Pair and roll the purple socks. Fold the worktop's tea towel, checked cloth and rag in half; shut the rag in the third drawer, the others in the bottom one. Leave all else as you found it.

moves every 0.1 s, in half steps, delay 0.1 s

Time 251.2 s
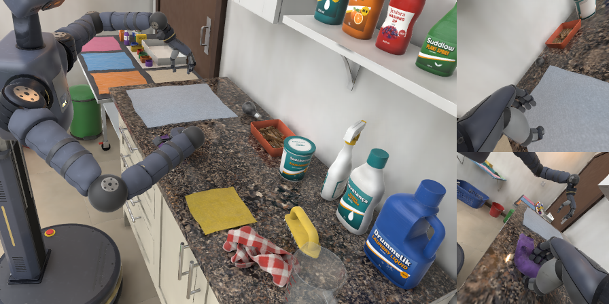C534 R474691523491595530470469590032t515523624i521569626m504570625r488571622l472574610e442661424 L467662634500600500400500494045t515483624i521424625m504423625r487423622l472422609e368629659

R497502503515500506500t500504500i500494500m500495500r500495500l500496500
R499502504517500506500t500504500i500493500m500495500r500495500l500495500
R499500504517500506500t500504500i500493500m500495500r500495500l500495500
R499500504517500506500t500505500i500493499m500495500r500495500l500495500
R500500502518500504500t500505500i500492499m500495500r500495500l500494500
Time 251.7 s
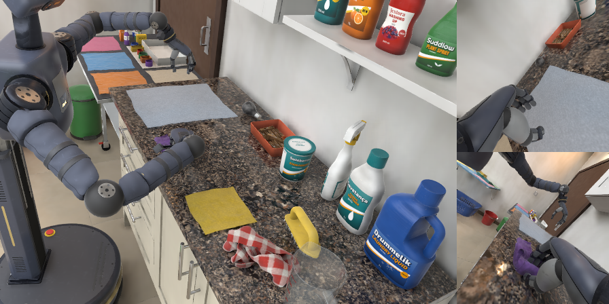C534 R473691524486590542472456585020t515527624i521561626m504563625r488564622l472568610e440665424 L467662634500600500400500494045t515483624i521424625m504423625r487423622l472422609e368629659

R500502502518500504500t500505500i500493500m500494500r500495500l500494500
R500502502517500506500t500506500i500494500m500494500r500495500l500494500
R498502501513500505500t500507500i500492499m500494500r500495500l500494500
R500502500508500502500t500508499i500491497m500493499r500495500l500494500
Rt500503499m500493499r500495500l500494500
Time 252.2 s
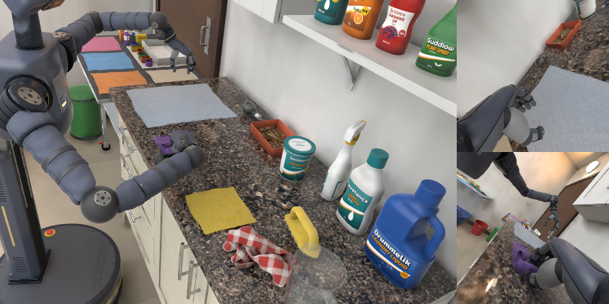C534 R473691525482581556475442577010t515531626i522555627m504556627r487556622l472558610e437671424 L467662634500600500400500494045t515483624i521424625m504423625r487423622l472422609e368629659

Ri499495499m500492499r500494500l501494500
Ri499497499m500492499r500494500l501494500
Rt501514497i499494498m501496498r500495500
R500502500t503528491i498486494m501493495
Rt505540483i498480491m501490493
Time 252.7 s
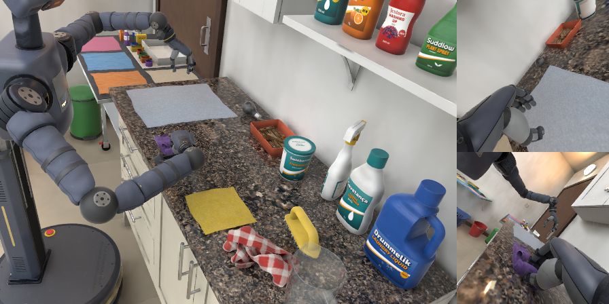C534 R473691525482581556475441577008t514530625i522553626m503552627r487549622l473550610e437671424 L467662634500600500400500494045t515483624i521424625m504423625r487423622l472422609e368629659

Rt505540481i497478490m501488493
Rt505539481
Ri499476489
Rm501487493
hold
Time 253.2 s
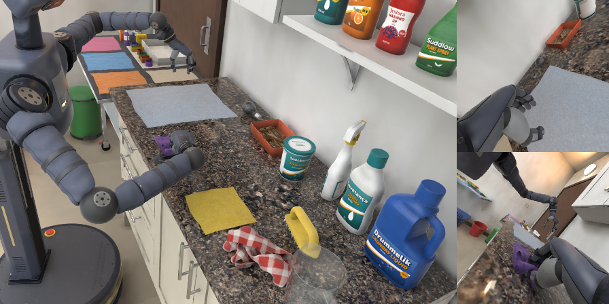C534 R473691525482581556475441577005t515534625i522554627m504554627r487548622l473549610e437671424 L467662634500600500400500494045t515483624i521424625m504423625r487423622l472422609e368629659

Rt505539481i498476489
hold
Rm504487494
hold
hold
hold
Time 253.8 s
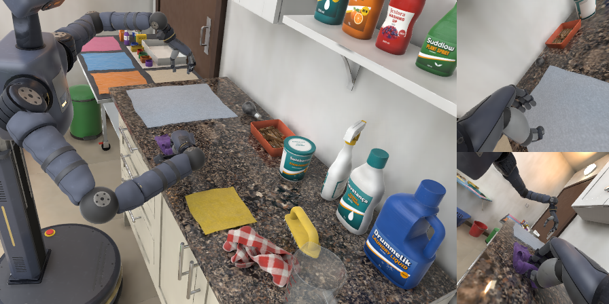C534 R473691525482581556475441577004t514535625i521554627m502553627r487548622l473549610e437671424 L467662634500600500400500494045t515483624i521424625m504423625r487423622l472422609e368629659

R497494503488498497500
R496486507477498493500
R496482509471498491500
R494484509471496491500e529452507
R494484507474496490500
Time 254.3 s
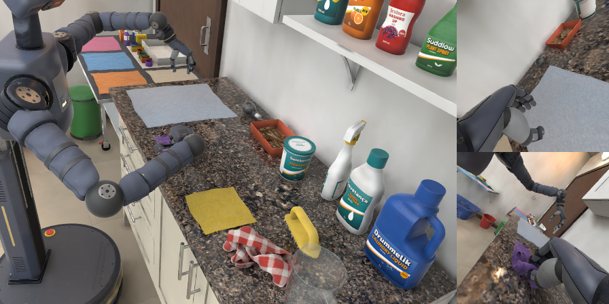C534 R472689526486591539470458586004t514534625i521554627m502553627r487548622l473549610e442663425 L467662634500600500400500494045t515483624i521424625m504423625r487423622l472422609e368629659

R496484507474496490500i497476489
R496486509472496489500
R493486511472496489500
R493488511474496490500
R495490511474496490500t505539481
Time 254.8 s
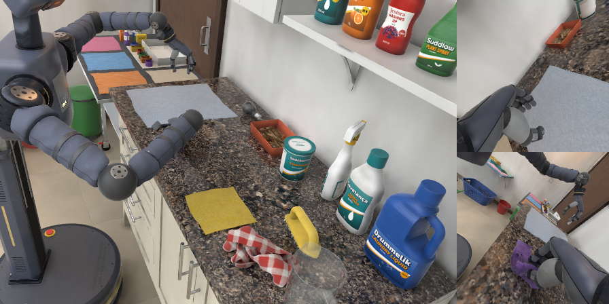C534 R471685528494599515464484592004t514534625i522553627m502552627r487548622l473549610e449653431 L467662634500600500400500494045t515483624i521424625m504423625r487423622l472422609e368629659

R493490511472496489500
R493490511472496487500
R493492513474496488500
R493494513474496488500
R493494513474496490500e519460541
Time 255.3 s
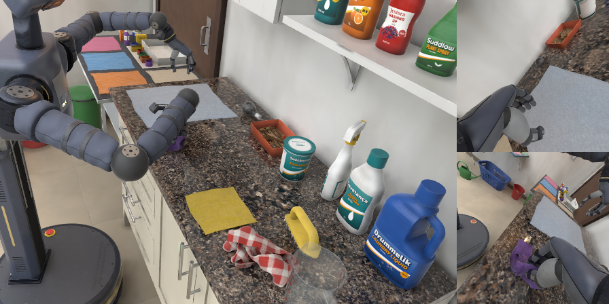C534 R470683530505599490460511591003t514535625i522553627m502552627r487548622l473549610e455644440 L467662634500600500400500494045t515483624i521424625m504423625r487423622l472422609e368629659

R493494513474496490500
R493496513472498487500
R493498513472498487500
R493496513474496488500
R491498512474496488500
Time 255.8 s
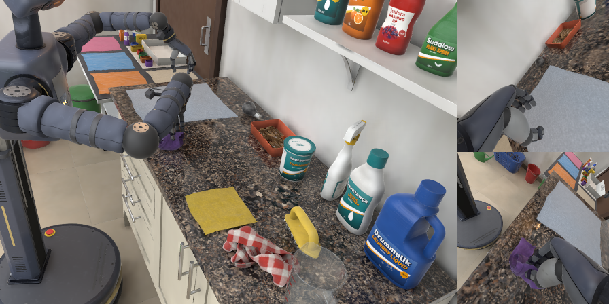C534 R469682532516593466460538584003t514535625i522553626m502552627r487548622l473549610e458635453 L467662634500600500400500494045t515483624i521424625m504423625r487423622l472422609e368629659

R491500512475496486500
R490500514475496486500
R490502514473496485500
R490504514471496485500
R490504516471496485500
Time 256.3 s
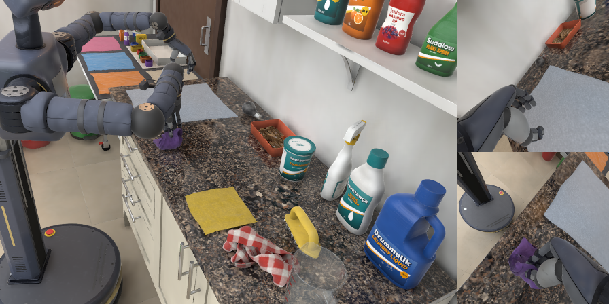C534 R467682535529578445464562570003t514535625i522553626m502552627r487548622l473549610e459628468 L467662634500600500400500494045t515483624i521424625m504423625r487423622l472422609e368629659

R490504516473496485500
R489506514476496488500
R490506514478496489500
R490508514482496490500
R489510514484496490500
